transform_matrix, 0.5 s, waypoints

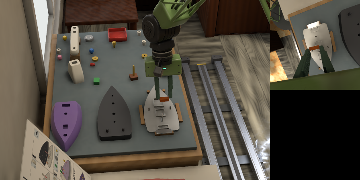R 721 -16 92, -21 14 -97, 69 72 -5, 28. Base. Camera 49 839 1054, 52 -55 -65, -73 -68 0
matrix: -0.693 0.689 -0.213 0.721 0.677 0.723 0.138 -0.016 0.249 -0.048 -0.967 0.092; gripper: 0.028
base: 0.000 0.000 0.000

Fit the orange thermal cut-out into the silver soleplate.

matrix: -0.659 0.669 -0.344 0.683 0.595 0.743 0.305 0.031 0.459 -0.004 -0.888 0.053; gripper: 0.020
